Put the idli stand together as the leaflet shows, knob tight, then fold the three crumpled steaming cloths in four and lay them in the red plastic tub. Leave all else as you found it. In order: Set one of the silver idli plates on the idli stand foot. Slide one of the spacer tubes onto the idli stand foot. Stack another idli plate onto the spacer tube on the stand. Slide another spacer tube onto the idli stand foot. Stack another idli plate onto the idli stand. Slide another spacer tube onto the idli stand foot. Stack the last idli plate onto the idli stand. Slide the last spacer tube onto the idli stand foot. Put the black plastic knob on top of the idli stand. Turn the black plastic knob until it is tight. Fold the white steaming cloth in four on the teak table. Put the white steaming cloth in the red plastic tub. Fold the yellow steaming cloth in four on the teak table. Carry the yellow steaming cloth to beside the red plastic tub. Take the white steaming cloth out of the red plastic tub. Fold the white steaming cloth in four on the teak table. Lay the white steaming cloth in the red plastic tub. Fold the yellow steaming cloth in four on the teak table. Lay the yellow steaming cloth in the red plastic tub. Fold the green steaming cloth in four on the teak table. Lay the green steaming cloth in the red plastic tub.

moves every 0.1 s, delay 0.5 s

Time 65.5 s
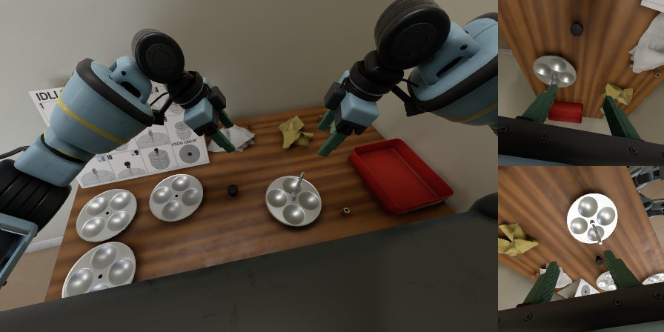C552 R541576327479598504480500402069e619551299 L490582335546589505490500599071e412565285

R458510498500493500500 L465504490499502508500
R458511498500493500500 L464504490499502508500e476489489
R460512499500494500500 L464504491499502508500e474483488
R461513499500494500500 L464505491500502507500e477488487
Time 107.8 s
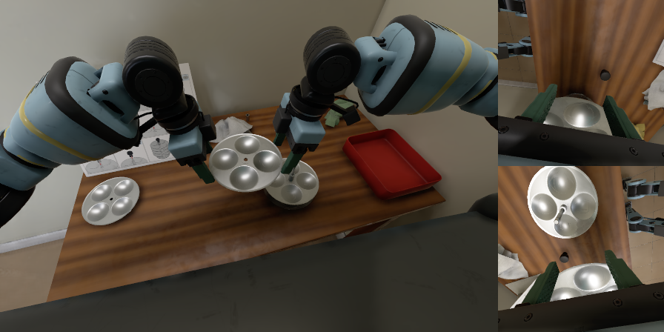C552 R522585322481598497515500401071e608538308 L482585316518598502485500599072e407557284

R511500503 L527500507
R510500503e511498491 L526500506
R509501503 L525500506
R508500502 L524499506
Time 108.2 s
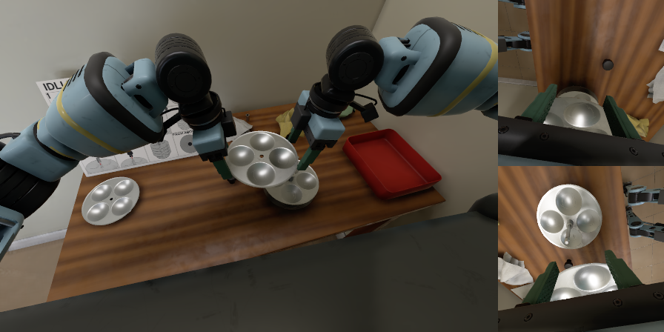C552 R531586325481598497514500401071e615539303 L491585319518598502485501599072e415557288

R508501502 L524500506
R508501502 L524500506
R507501502 L523500506
R506501502 L521500506
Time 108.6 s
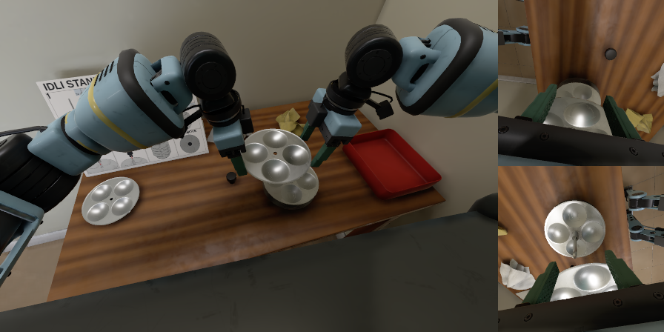C552 R538586328481598498514500401071e620538299 L498586322518598502485501599072e422556290

R505501502 L521500505
R504502501 L520502505
R504505501 L519504505
R502510501 L517509505
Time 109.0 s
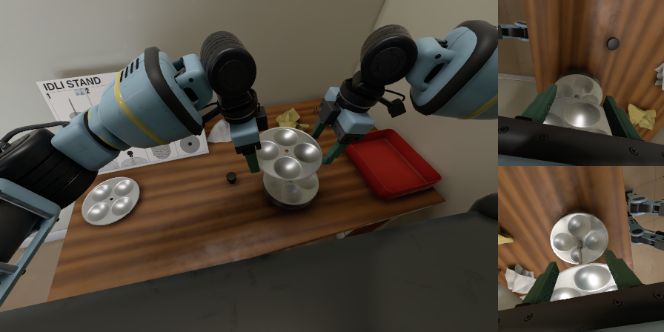C552 R545587330481598498514500401071e624539296 L505587324518598502485501599072e429555292

R500514500 L515513504e507504500
R498514499 L513513503
R496510499 L512509503
R494505498 L510504502
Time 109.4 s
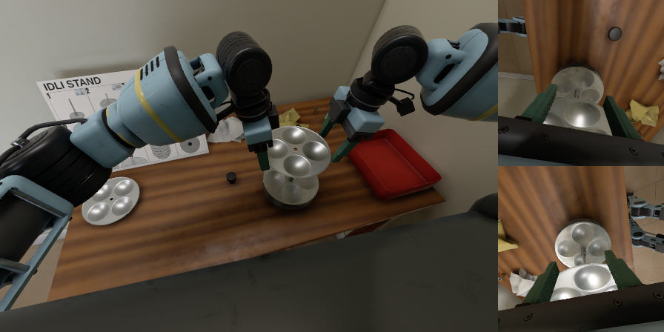C552 R550588332481598498514500401071e627540293 L510588326518598502486501599072e434555292

hold
hold
R492501496 L507499500
R491502496 L507500500
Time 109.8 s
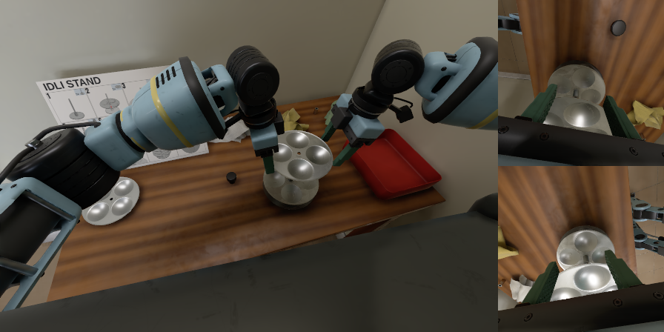C552 R553593333481598498514500401071e628542291 L513593327518598502486501599072e436557292

R491503497 L507502500
R491503497 L506503501
R491503497 L507502501
R492504497 L507502500
R492504497 L508503500
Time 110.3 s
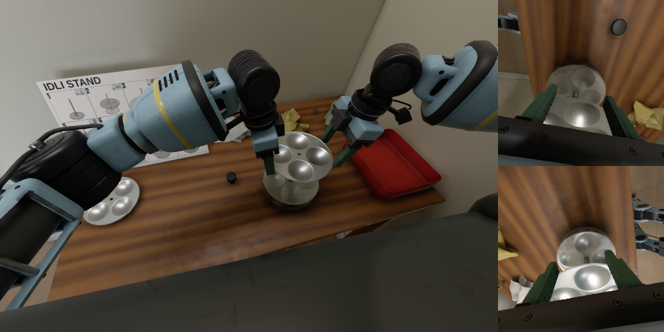C552 R553594333481598498514500401071e628542291 L513594327518598502486501599072e436557292

R492504497 L508503501
R492503497 L508502501
L508501501
hold
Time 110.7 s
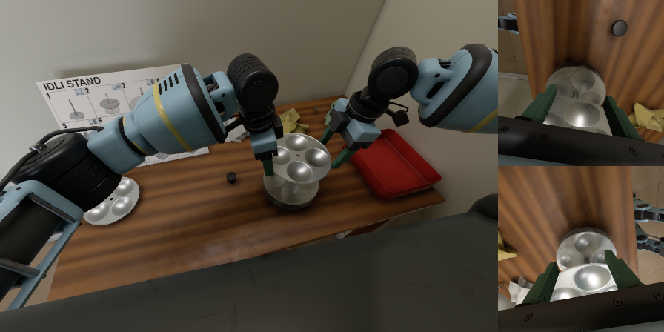C552 R552596333481598498514500401071e628543292 L513596327519598502486501599072e435558292

R492500497
L508499500
hold
R492500496
